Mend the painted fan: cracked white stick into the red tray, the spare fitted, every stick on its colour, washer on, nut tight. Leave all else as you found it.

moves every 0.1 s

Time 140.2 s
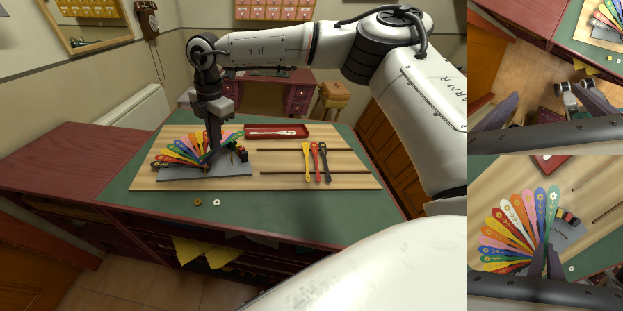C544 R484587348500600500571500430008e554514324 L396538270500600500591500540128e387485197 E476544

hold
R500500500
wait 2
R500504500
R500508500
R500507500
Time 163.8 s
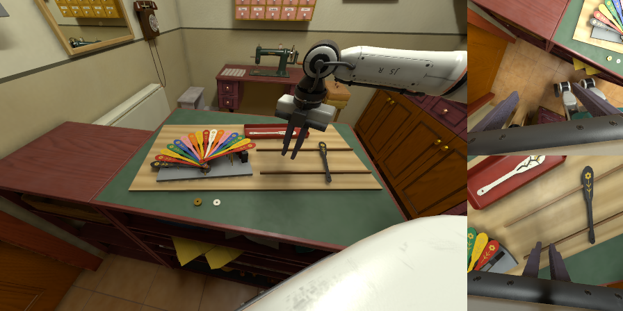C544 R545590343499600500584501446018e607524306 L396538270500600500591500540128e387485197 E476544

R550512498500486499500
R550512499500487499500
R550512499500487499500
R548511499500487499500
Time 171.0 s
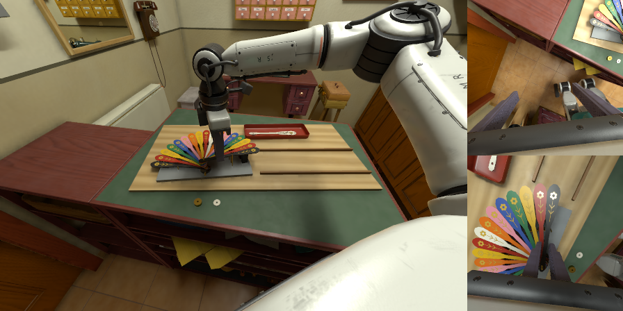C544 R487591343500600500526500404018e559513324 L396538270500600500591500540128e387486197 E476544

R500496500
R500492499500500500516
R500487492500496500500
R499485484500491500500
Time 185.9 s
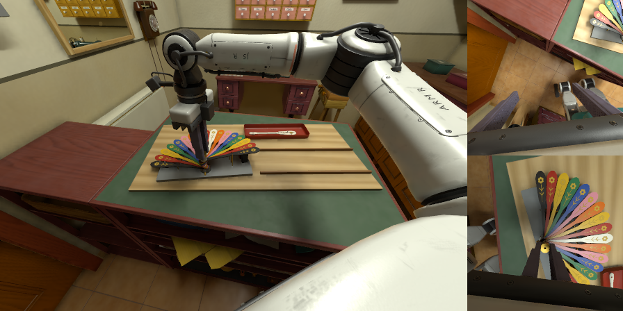C544 R475585340500600500530500595019e549519326 L396538270500600500591500540128e388485197 E476544

R500504500
R500504500
R500504500
R500504500
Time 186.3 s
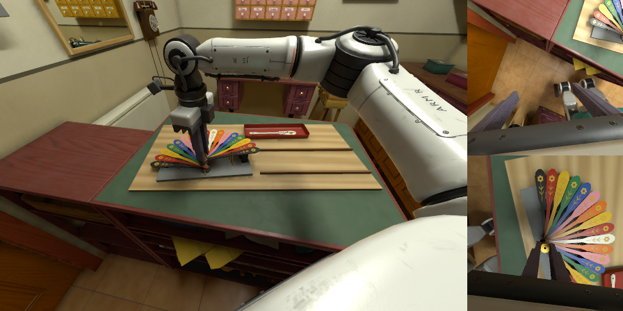C544 R475587340500600500530500595019e548520326 L396538270500600500591500540128e387485197 E476544

hold
hold
R500501500500523500500
R500501500500546500500
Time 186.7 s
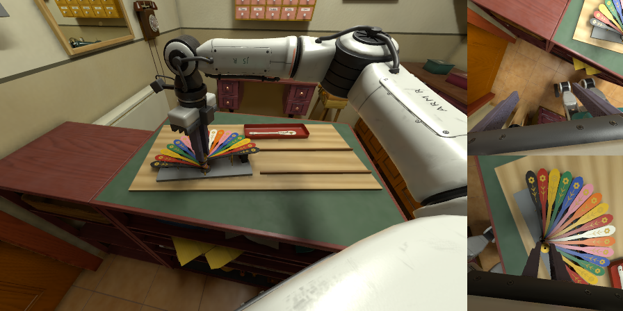C544 R475587340500600500552500585019e549520326 L396538270500600500591500540128e387485197 E476544

R500501500500553500500e499492498
R500501500500553500500
R500501500500554500500
R500501500500554500500
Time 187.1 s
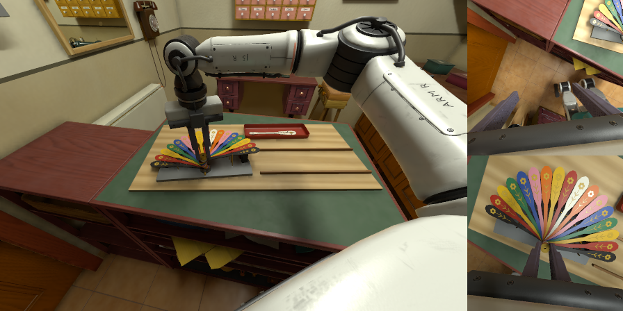C544 R475587340500600500598500520019e548517325 L396538270500600500591500540128e387485197 E476544

R500501500500554500500
R499501500500554500500e499491497
R499501500500554500500
R499501500500554500500
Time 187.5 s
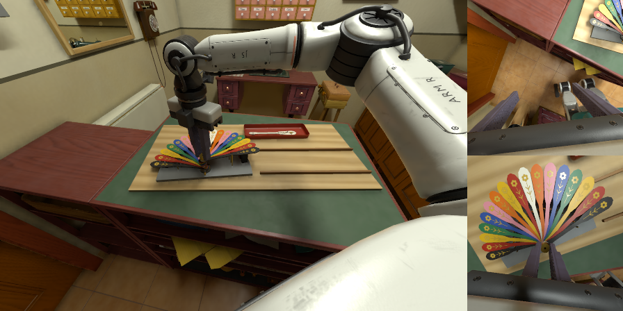C544 R475587340500600500581500442019e548514324 L396538270500600500591500540128e387485197 E476544

R499501500500554500500
R499501500500554500500
R499501500500554500500e498492497
R499501500500554500500
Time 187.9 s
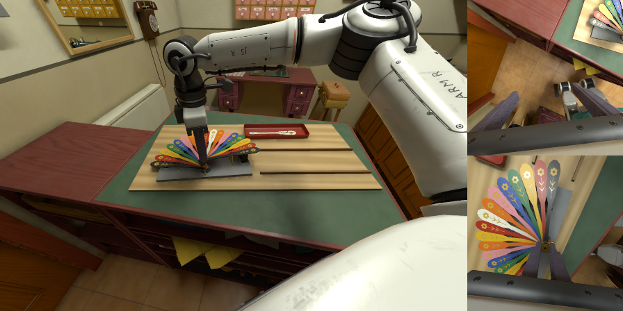C544 R475587340500600500512500401019e547511323 L396538270500600500591500540128e387485197 E476544

R499501500500554500500
R499501500500554500500e497490496
R499501500500554500500
R499501500500554500500
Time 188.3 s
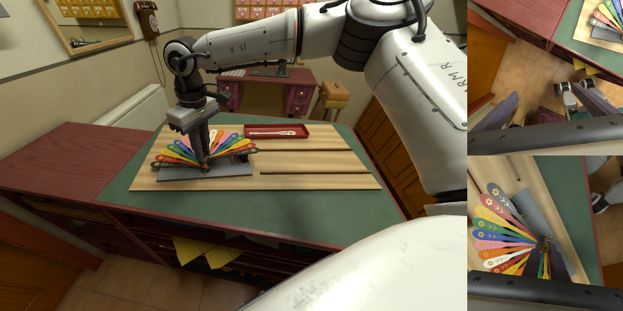C544 R475587340500600500435500424019e546507322 L396538270500600500591500540128e387485197 E476544

R499501500500554500500
R499501500500554500500e496489494
R499501500500554500500
R499501500500554500500
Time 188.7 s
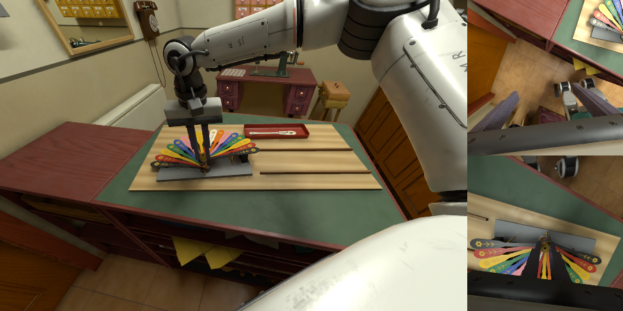C544 R475587340500600500400500496019e545503319 L396538270500600500591500540128e387485197 E476544

R499501500500554500500
R499501500500554500500
R499501501500554500500
R500501501500554500500e498495497
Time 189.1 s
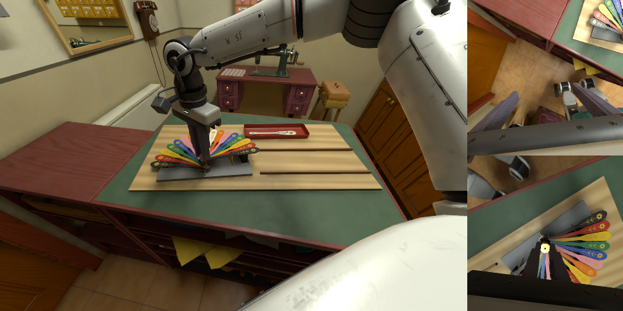C544 R475587340500600500429500571019e543499317 L396538270500600500591500540128e387485197 E476544

R500501500500554500500
R500501500500554500500
R500501500500554500500
R500501500500550500515
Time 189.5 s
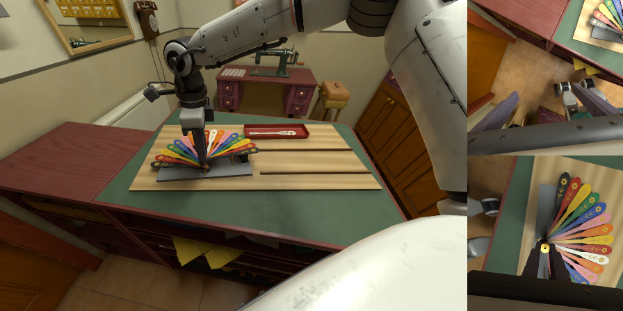C544 R475587340500600500503500600019e541495314 L396538270500600500591500540128e387485197 E476544

R500501500500531500500
hold
R500501500500501500500
hold
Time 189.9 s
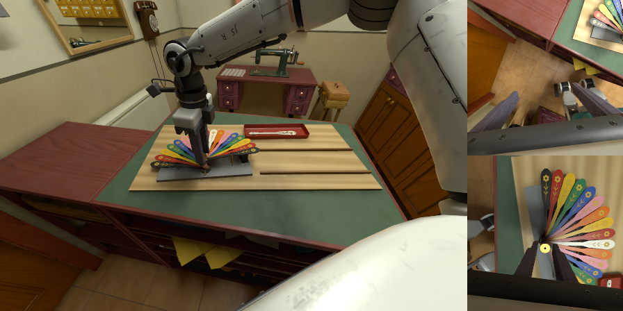C544 R475588340500600500522500598034e540494313 L396538270500600500591500540128e387485197 E476544

hold
hold
hold
R500499500500477500500
R500499500500454500500
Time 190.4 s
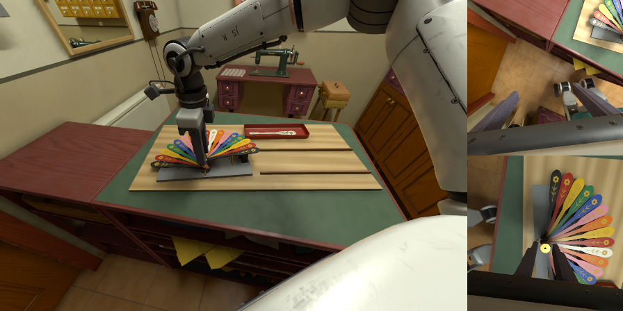C544 R475587340500600500497500600034e541495313 L396538270500600500591500540128e388485197 E476544

R500500501500447500500
R500500500500446500500
R500500500500446500500
R500500500500446500500
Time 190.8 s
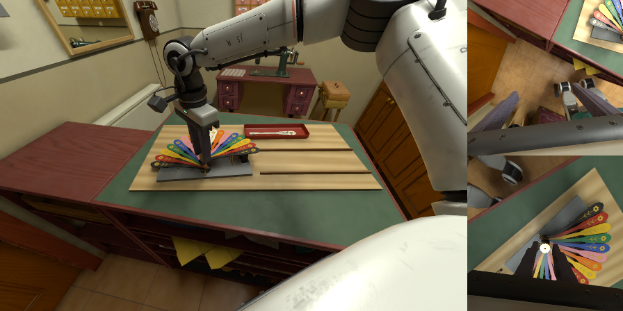C544 R475587340500600500425500566034e544500318 L396538270500600500591500540128e387485197 E476544

R500500500500446500500
R500500500500446500500e503508504
R500500500500446500500
R500500500500446500500
